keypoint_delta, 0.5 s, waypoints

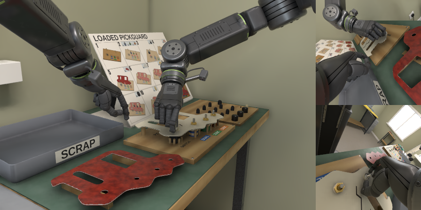R 41 244 652, -1 100 -6, -18 -6 -98, 14, tips 14 21 91, 14 59 92, 5 36 62, -8 34 55, -18 33 50. L -115 207 615, -11 99 9, -62 0 -78, 0, tips 28 -66 80, 24 -92 102, 5 -33 54, -8 -32 50, -19 -32 46. Base. Camera 273, 0 26 96, 100 -1 0

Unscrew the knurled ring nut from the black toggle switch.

R508498498507500489471500522t500501500i500498500m500500500r500500500l500499499 L501500500496500497502500504t500500500i500501500m500500500r500500500l500500500 B500500500
